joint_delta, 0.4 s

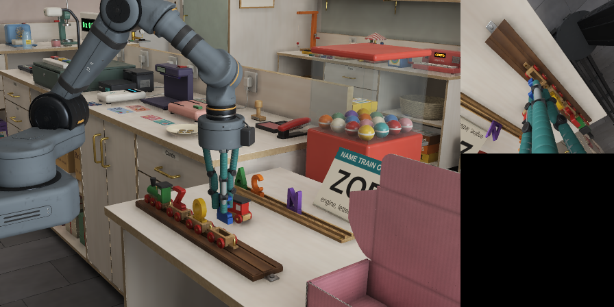R joints -39 88 30 100 -14 58 23, 436 -182 104, 3 0 -100, -100 -2 -3, 20. Torso joints 731. Base. Camera -259 -1178 572, 56 78 -28, 81 -58 1

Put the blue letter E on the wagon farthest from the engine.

R496515516516505465503491
